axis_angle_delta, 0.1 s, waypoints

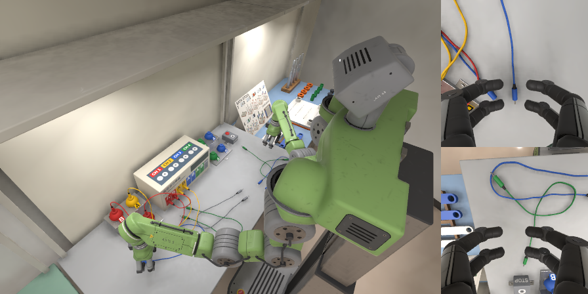R 362 -450 100, 0 0 -100, 2 100 0, 33, tips 19 -25 131, 18 24 130, -18 24 130, -18 -24 130. L 470 393 37, 0 -1 -100, -66 75 -1, 33, tips 18 25 131, 18 -25 131, -18 -24 131, -18 25 131. Base. Camera 59 535 977, 41 -61 -68, -82 -58 3

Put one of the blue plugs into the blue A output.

right position: 0.0 0.0 0.0; rotation: 0.83 0.55 -0.11 0.3; gripper: 3.3; index: 0.0 0.0 0.0; middle: 0.0 0.0 0.0; ring: 0.0 0.0 0.0
left position: -0.1 0.0 -1.0; rotation: 0.52 0.08 -0.85 0.4; gripper: 3.4; thumb: 0.0 0.0 0.0; index: 0.0 0.0 0.0; middle: 0.0 0.0 0.0; ring: 0.0 0.0 0.0
base: 0.0 0.0 0.0
